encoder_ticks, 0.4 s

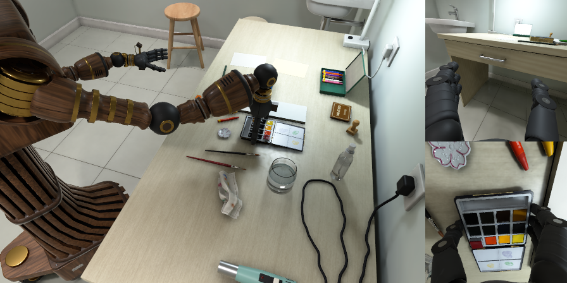R joints 54 18 50 12 -105 -50, 696 -422 842, 1 1 -100, 79 62 1, 115, tips 0 -68 146, 23 65 147, 0 65 147, -23 65 147. L joints 5 20 81 107 -36 0, 665 259 790, 83 -55 -8, -55 -84 -1, 126, tips 0 76 145, 23 -74 147, 0 -74 147, -23 -74 147. Torso joints 679. Camera 128 -940 1599, 38 55 -74, 81 -58 -1
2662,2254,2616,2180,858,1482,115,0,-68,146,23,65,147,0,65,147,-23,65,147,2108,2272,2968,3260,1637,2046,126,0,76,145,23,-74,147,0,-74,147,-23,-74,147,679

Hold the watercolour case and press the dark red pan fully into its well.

2663,2256,2613,2182,861,1480,100,0,-50,149,23,58,148,0,55,149,-23,55,149,2108,2272,2969,3259,1636,2048,126,0,76,145,23,-74,147,0,-74,147,-23,-74,147,679
